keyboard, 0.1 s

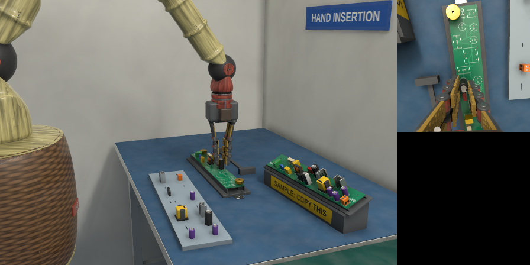R 64 405 1236, -1 100 -1, -97 -1 -23, 17. Base. Camera 466, 0 25 97, 100 2 0

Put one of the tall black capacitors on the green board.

> z14
